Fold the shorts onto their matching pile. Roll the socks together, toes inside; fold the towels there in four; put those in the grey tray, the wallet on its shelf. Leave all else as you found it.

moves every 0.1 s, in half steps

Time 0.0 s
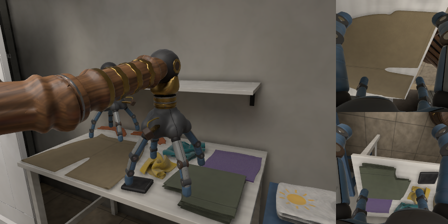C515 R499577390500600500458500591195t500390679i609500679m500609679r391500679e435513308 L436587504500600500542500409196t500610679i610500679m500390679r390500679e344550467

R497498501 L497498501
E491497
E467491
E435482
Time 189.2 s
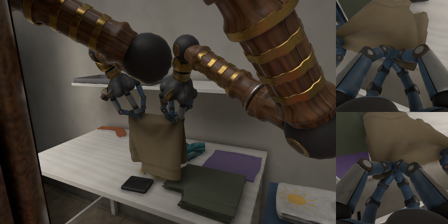C515 R506558457485588545473453584008t500487677i509499680m500515678r490506672e567532343 L471558475545588514416547473002t500514675i513505678m498493677r487497674e490501375

hold
hold
hold
hold
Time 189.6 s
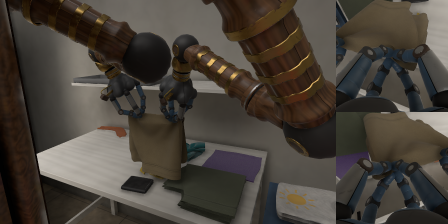C515 R506558457486588545473453584008t500487677i509498680m500515678r490506672e567532342 L470558475545588514416547473002t500514675i513505678m498493677r487497674e490501375

hold
R499498498 L499498498500500500500
hold
hold
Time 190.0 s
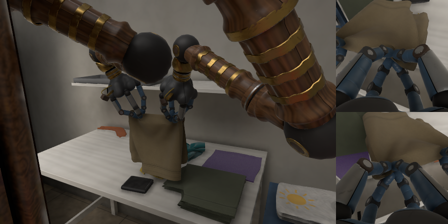C515 R506558457486588545473453584008t500487677i509498680m500515678r490506672e567532342 L471558474545589513416546473002t500514675i512505678m498493677r487497674e490501374

hold
hold
L496498500
hold
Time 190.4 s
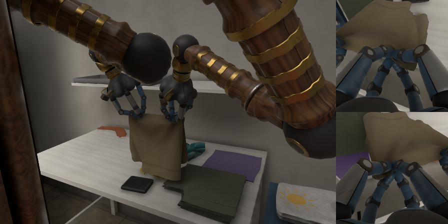C515 R506558457486588545473453584008t500487677i509498680m500515678r490506672e567532342 L471558475545588514416547473002t500514675i513505678m498493677r487497674e490501374

hold
hold
hold
hold
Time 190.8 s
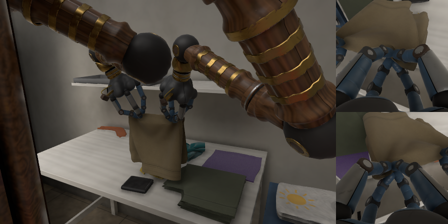C515 R506558457486588545473453584008t500487677i509498680m500515678r490506672e567532342 L471558475545588514416547473002t500514675i513505678m498493677r487497674e490501374

hold
hold
hold
hold
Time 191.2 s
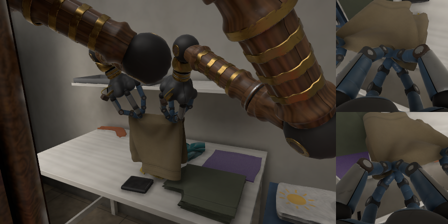C515 R506558457486588545473453584008t500487677i509498680m500515678r490506672e567532342 L471558475545588514416547473002t500514675i513505678m498493677r487497674e490501374

hold
hold
hold
Le490518498
Le474542493
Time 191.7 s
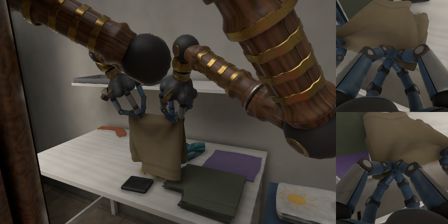C515 R506558457486588545473453584008t500487677i509498680m500515678r490506672e567532342 L471558475545588514416547473002t500514675i512505678m498493677r487497674e489503374

Le464558492
Le461560493
Le457560495
Le455556496
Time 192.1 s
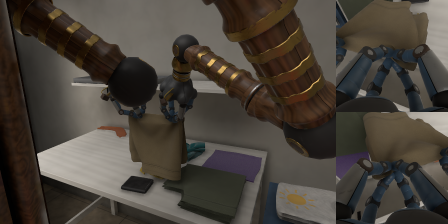C515 R506558457486588545473453584008t500487677i509498680m500515678r490506672e567533343 L471558475544589514416546473002t500514675i512505678m498493677r487497674e481515372

Le454554499
Le453552500
Le450552504
Le448550504
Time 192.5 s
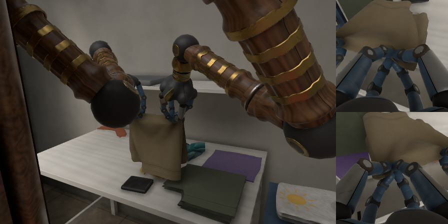C515 R506558457486588545473453584008t500487677i509498680m500515678r490506672e567532342 L471558475544589514415546473002t500514675i512505678m498493677r487497674e470526371

Le449548506
Le448544509
Le446542510
Le446540510
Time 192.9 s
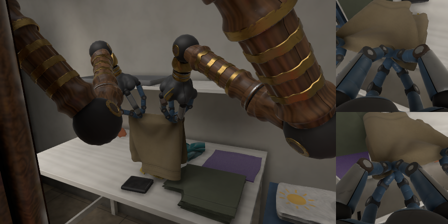C515 R506558457486588545473453584008t500487677i509498680m500515678r490506672e567532342 L471558475544589514415546473002t500514675i512505678m498493677r487497674e459536371

Le446538513
Le444536513
Le445534515
Le446530517
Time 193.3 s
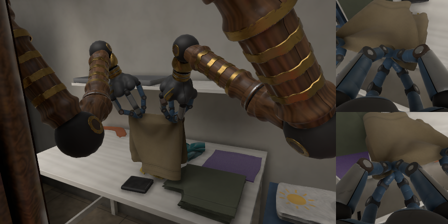C515 R506558457486588545473453584008t500487677i509498680m500515678r490506672e567532342 L471558475544589514415546473002t500514675i512505678m498493677r487497674e447544373

L496498500e444528518
Le444526518
Le445524520
Le460518514
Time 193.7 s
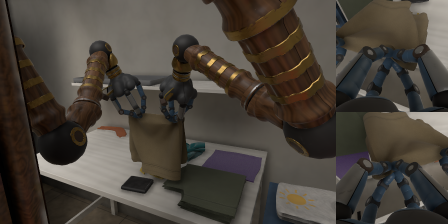C515 R506558457486588545473453584008t500487677i509498680m500515678r490506672e567532342 L471558475544589514416546473002t500514675i512505678m498493677r487497674e435550376

hold
hold
hold
Le486504507
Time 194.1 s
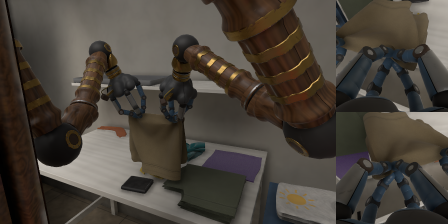C515 R506558457486588545473453584008t500487677i509498680m500515678r490506672e567532342 L471558475545588514416547473002t500514675i512505678m498493677r487497674e432551377

Le467512515
Le459514517
Le459512517
Le462510518
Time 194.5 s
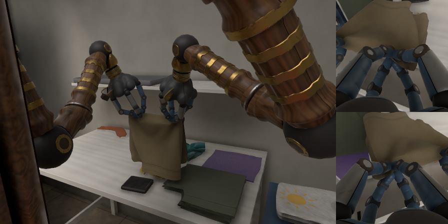C515 R506558457486588545473453584008t500487677i509498680m500515678r490506672e567532342 L471558475544589514416546473002t500514675i512505678m498493677r487497674e424554380

Le465510516
Le469508514
Le471506513
Le475504513
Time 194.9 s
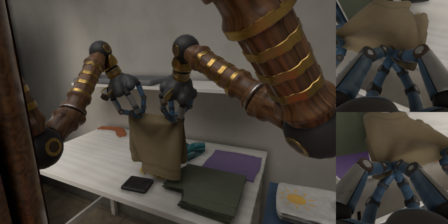C515 R506558457486588545473453584008t500487677i509498680m500515678r490506672e567532342 L471558475544589514416546473002t500514675i512505678m498493677r487497674e417555383

Le479504511
Le480504510
hold
Le486502507
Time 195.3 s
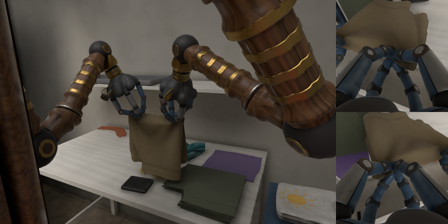C515 R506558457486588545473453584008t500487677i509498680m500515678r490506672e567532342 L471558475544589514416547473002t500514675i512505678m498493677r487497674e412556385

R502498490 L500498491
R505498479 L503500480
R512498467 L508498467
R516496458 L514498457
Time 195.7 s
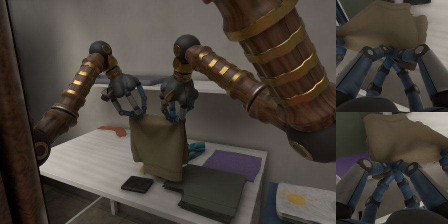C515 R507558453486588545473453584008t500487677i509498680m500515678r490506672e567533338 L472558471545588514416547473002t500514675i512505678m498493677r487497674e407557384

R518498452 L516500453
R519498454 L517500455
R520498456 L518500457
R522500455 L518500457
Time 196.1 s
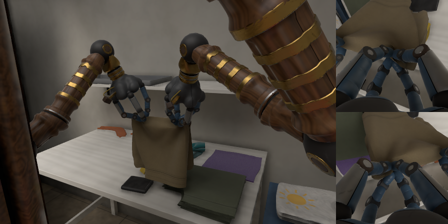C515 R511558443486588545473452584008t500487677i509498680m500515678r490506672e569534327 L476558462544588514416547473002t500514675i512505678m498493677r487497674e398558382

R522500455 L518500457
R523500457 L520500456
R524498456 L520500456
R525500458 L523500457502502499500
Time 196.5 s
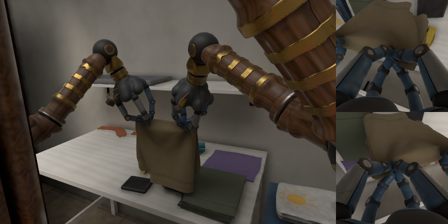C515 R517559434486588545473453584008t500487677i509498680m500515678r490506672e571532315 L482558453545588514416547473002t500514675i512505678m498493677r487497674e393558382

R525500458 L523502458
R525500458 L523502458
R528500458 L523500458
R529500460 L524500460
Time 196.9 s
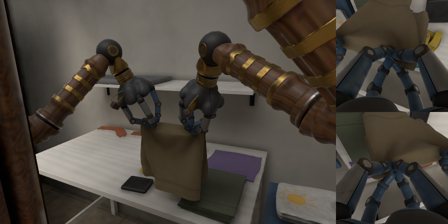C515 R522559426486588545473453584008t500487677i509498680m500515678r490506672e573529303 L487559445545588515416547474002t500514675i512505678m498493677r487497674e390558381

R529500460 L527502461
R530500462 L527502461
R531502464498500501500 L528502463
R531502464 L528504463497500499500
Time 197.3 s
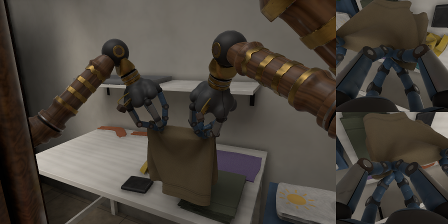C515 R529560417485588545474453584008t500487677i509498680m500515678r490506672e575525292 L495560436545588514416547474002t500514675i512505678m498493677r487497674e391558381

R532502465 L529504465
R532504465497500499500 L529504465
R532506465 L529508465498500501500
R531508468498500501500e515464459 L530512466
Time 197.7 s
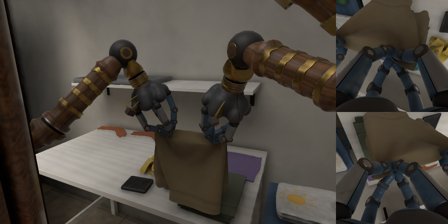C515 R537561410485589544474454585008t500487677i509498680m500515678r490506672e575520281 L502561428545588513416547473002t500514675i512505678m498493677r487497674e394558380

R528516485498500501500e533454481 L524516485498502501500
R522522507496500502500e531468508 L520522508496502502500
R520522526496498502500 L518524527
R518518535496498502500 L516522535496500500500
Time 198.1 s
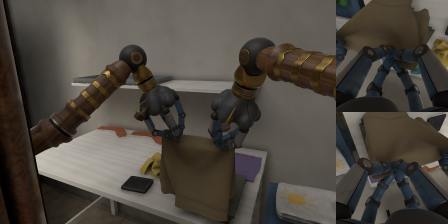C515 R542566410484589542474455585008t500487677i509498680m500514678r490506672e581513281 L508566429544589511415545473002t500514675i512505678m498493677r487497674e399558379

R518518538498500501500 L515518537
R518516535 L515516537498500501500r534503474
R511510521500500500500 L508510523
L501502506
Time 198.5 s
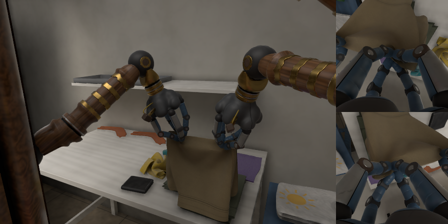C515 R546570418482590540474456586008t500487677i509498680m500514678r490506672e583515288 L511570436543590509415544472002t500514675i512505678m498493677r487497674e405557379

R497498499
hold
R497496499
R502502508500500500500 L500506509
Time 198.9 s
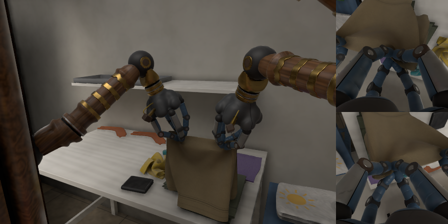C515 R546570418482590540474456586008t500487677i509498680m500514678r490506672e583515289 L511569436543590509415544472002t500514675i512505678m498493677r487497674e405557379

R511514521498500501500 L510516524498502501500
R517524532 L515524533496502500500
R518528534496500502500 L513528534496500502500
R513530529496500502500 L512530532496500502500
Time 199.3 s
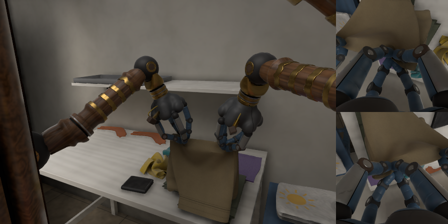C515 R550575424481590538474458587008t500487677i509498680m500514678r490506672e584516295 L515575442543590507414543472002t500514675i512505678m498493677r487497674e411557380

R512530528496500502500 L511530530496500502500
R514530527 L511532526
R514532527497500499500 L511532526498500501500
R512532528496498500500 L510532528496500502500
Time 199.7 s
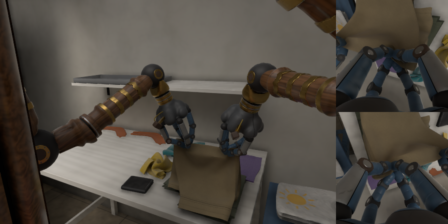C515 R552581430480591536475459588008t500487677i509498680m500514678r490506672e584517303 L518581448542591504413541471002t500514675i512506678m499493677r487497674e416556381

R513530529 L513532529496502502500
R515530528498500501500 L514532531
R515532528498500501500 L513530529499500503500e540490504
R515530528498500501500 L510530528497500504500
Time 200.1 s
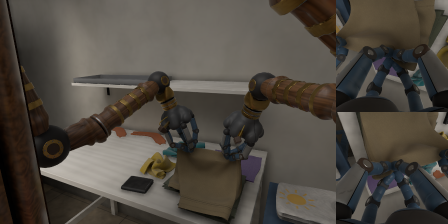C515 R556590437478592533474462589008t500487677i510498680m500514678r490506672e584519311 L522590456540592501412538471002t500514675i512506678m499493677r487497674e424554382

R514530527496500500500 L512530528
R512530528 L512532532498500501500
R513530529498500501500 L511532530496500502500
R513530529498500501500 L513530529
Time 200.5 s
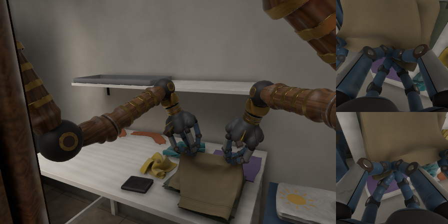C515 R560598444477592530474464590008t500487677i510498680m500514678r490506672e584520319 L525597462538592498412536470002t500514675i512506678m499493677r487497674e431551385

R515530528497500499500 L513530529499500503500
R515530528496500500500 L511530530499500503500
R512532528496500502500 L513530529498500501500
R512532528498500501500 L511532530496500502500
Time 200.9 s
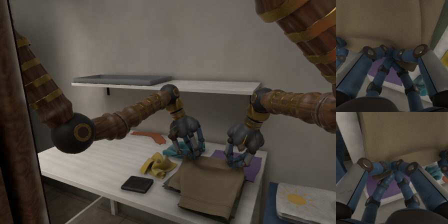C515 R563605451475593527474467591008t500487677i510498680m500514678r490506672e583520329 L529605469537593496411534470002t500514675i512506678m499493677r487497674e438547389

R514530527498500501500e497496547 L511530530496500502500
R515530528498500501500 L513530529498500501500
R516530530498500501500 L512530528498500501500
R513530529496500502500 L511530530496500502500
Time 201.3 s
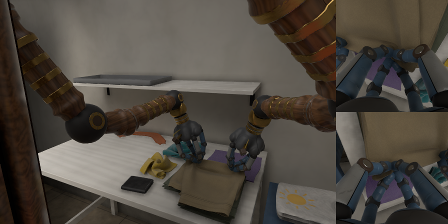C515 R567613457473593525475468591008t500487677i510498680m500514678r490506672e581520339 L532612475536593493410532469002t500514675i512506678m499493677r487497674e445543396

R514528531496500500500 L512528532496500502500
R515526528496498500500 L513526529497502504500
R513522525 L511524526
R510518520497500499500 L508518520499500503500
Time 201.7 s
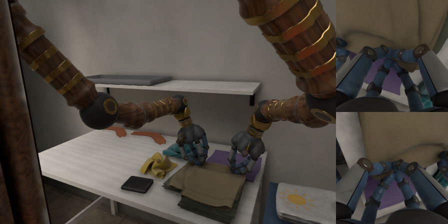C515 R570618463472593521474471592008t500487677i510498680m500514678r490506672e579519350 L535618481534594489409529469002t500514675i512506678m499493677r487497674e451536405

R506514515 L503512514
R503508510499500498500 L501506511
R502508504 L500506504500500500500
R501508502
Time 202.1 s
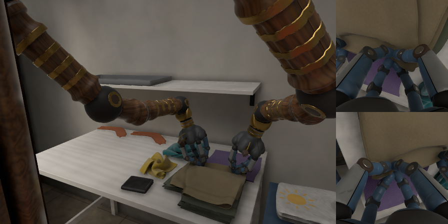C515 R571620465471594520474473593008t500487677i510498680m500514678r490506672e577518355 L537620484533594488409528469002t500514675i512506678m499493677r487497674e454533409

hold
hold
hold
L496502500
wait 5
R500504500t500526481i457502462m500460468r528496479 L498500501t500479485i461496467m501538466r532503476
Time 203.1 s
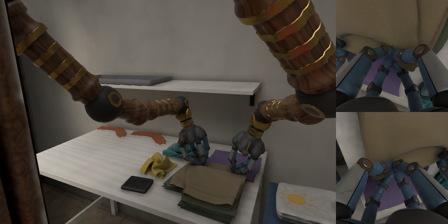C515 R571620466471594520474473593008t500487677i510498680m500514678r490506672e577518355 L537621484533594489409528469002t500514675i512506678m499493677r487497674e454533409

R500502500t500511490i477502479m500478482r512496490 L498498501t500493493i479496482m501519482r516503488
R501502502t500486499i512502496m500508497r485496503 L496498502t500514501i510496497m501485499r488503501
R501500502t500473502i532502500m500526501r470496507 L496496502t500526504i529494501m501473501r473503505
R500496500t500471504i535504502m500531504r466496509 L496494500t500528505i531494503m501464503r470503506
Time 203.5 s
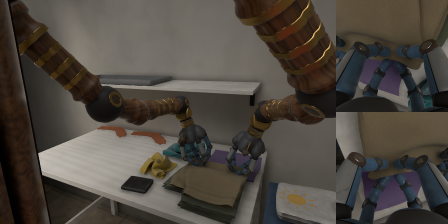C515 R572620467472594520474472593035t500473675i527499677m500528677r471503676e578518355 L537620485533594489409528469034t500529675i528501676m499476676r471499676e454533409

R496492497t500474504r473495505 L496492497t500524505i525497504m501471504r474502505
R497494495t500478504i509501501m500509501r491497502 L495494496t500519504i509499502m501487502r491500502
R497498495t500482503i501500500m500501500r500499500 L495496496t500516504i501500501m500498501r500500501
R498498496t500486503i498500500 L495498498t500514503r503500499
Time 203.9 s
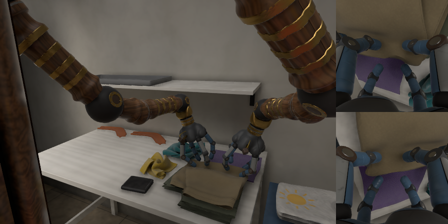C515 R572619467472594520474472593067t500457677i543500679m500543679r456500679e578517355 L537618485533594489409528469066t500542677i543499679m500457679r456500680e454533409

R498496496t500488504m500498500 L496498500t500512503r502500499
R498496496t500491504r502500500 L496498500t500509503
R501496497 L495498498t500506503
R501496497t500494503r501500500 L495496498t500505503
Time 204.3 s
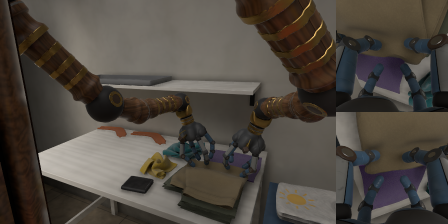C515 R572618467472594520474472593069t500453679i542500679m500542679r458500679e578517355 L537617485533594489409528469070t500548679i542499679m500458679r458500679e454533409

R498496496t500496502 L496496500t500503502
R498494496t500498502 L496496500t500502501
R499494498t500499501 L496496500t500500501e512490505
R499494498t500500501 L497494499t500499500e512490505
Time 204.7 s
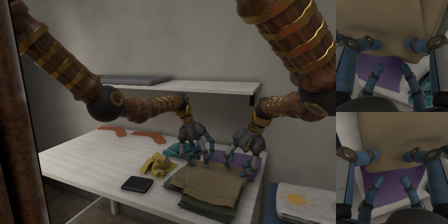C515 R572617467472594520474472593069t500452681i542500679m500542679r458500679e579517355 L537617486533594488409528468070t500547681i542499679m500458679r458500679e454533409

R499494498t500501500 L500494500t500498500
Rt500502499 L497496499t500497499
Rt500502499 Lt500497499
Rt500503499 Lt500497499
Rt500503499 L497498499t500497499
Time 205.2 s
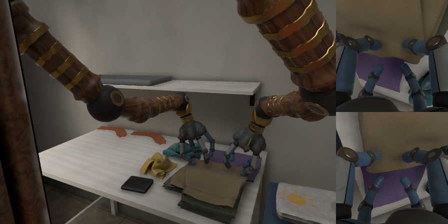C515 R573616467472594520474472593066t500455680i542500679m500542679r458500679e579516354 L537616486533594489409528469066t500544680i542499679m500458679r458500679e455533408

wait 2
L497498499
R496498500 L496498500
Re500492513
hold
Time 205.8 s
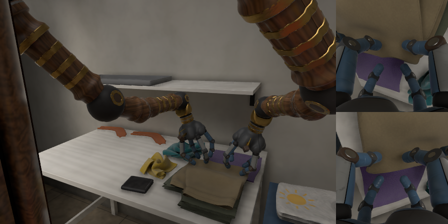C515 R572617467472594520474472593064t500458679i542500679m500542679r458500679e579516355 L537616486533594489409528469064t500542679i542499679m500458679r458500679e455533409

hold
hold
R498486496 L497488499
R499472494 L495474498
